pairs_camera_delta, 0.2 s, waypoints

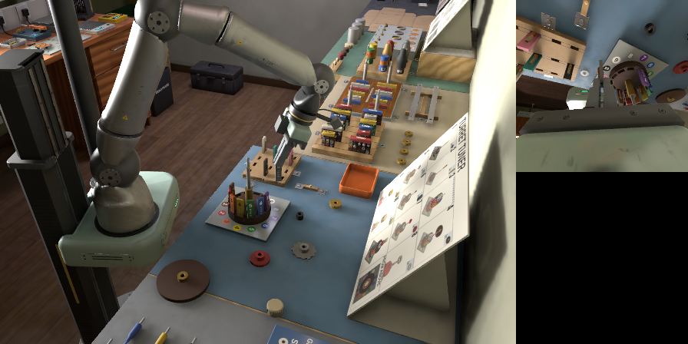R 53 -29 1090, -36 79 50, 11 56 -82, 5. Base. Camera 703, -1 -82 -57

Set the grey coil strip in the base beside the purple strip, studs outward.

position x=-10 y=+11 z=-23 rotation rx=-0.2 ry=-33.5 rz=-23.0 grip=-5 | base forward=+0 left=+0 turn_left=+0.0
